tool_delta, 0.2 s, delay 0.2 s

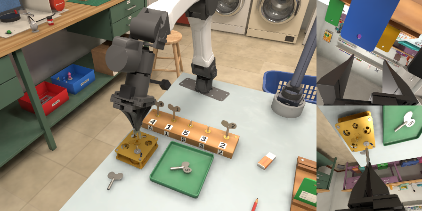R -62 453 507, -21 88 -42, 89 -1 -46, 1. L 525 445 326, -66 21 -72, 75 26 -61, 75. Camera 576, -1 60 80, 100 2 0

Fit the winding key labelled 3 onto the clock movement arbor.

R502499513501487501499
